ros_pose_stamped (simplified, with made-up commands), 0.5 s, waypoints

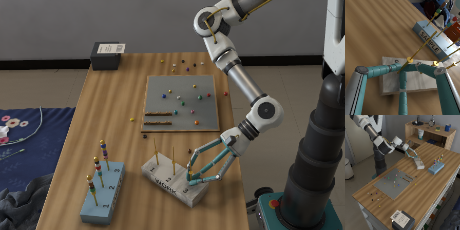R 464 147 863, 77 24 -59, 29 -96 0, 2, tips 0 -9 200, 5 4 198, -6 5 198. Base. Camera 552 836 1729, -4 -75 -66, -100 9 -4
pose: {position: {x: 0.4637, y: 0.1470, z: 0.8634}, orientation: {x: -0.883, y: -0.132, z: -0.446, w: 0.069}}
gripper: {position: 0.0020}
thumb: {thumb_x: 0.0000, thumb_y: -0.0087, thumb_z: 0.1997}
index: {index_x: 0.0046, index_y: 0.0044, index_z: 0.1982}
middle: {middle_x: -0.0055, middle_y: 0.0046, middle_z: 0.1984}
base: {forward: 0.0000, left: 0.0000, turn_left: 0.000}

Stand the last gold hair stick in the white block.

gripper: {position: 0.0060}
thumb: {thumb_x: 0.0000, thumb_y: -0.0114, thumb_z: 0.1999}
index: {index_x: 0.0067, index_y: 0.0059, index_z: 0.1983}
middle: {middle_x: -0.0076, middle_y: 0.0061, middle_z: 0.1984}
